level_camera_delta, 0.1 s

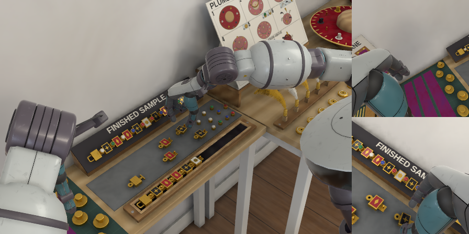R -23 857 1003, -6 99 -9, -82 0 57, 22, tips 21 29 153, 23 88 155, 9 55 93. L -280 610 532, 0 100 0, 73 0 -69, 119, tips 22 14 152, 30 -130 154, 6 -130 154. Base. Camera 1689, -3 64 76, 100 5 0

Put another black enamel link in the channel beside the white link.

R499501501501500501501t500500500i500499500m500500500 L500500500 B500500500
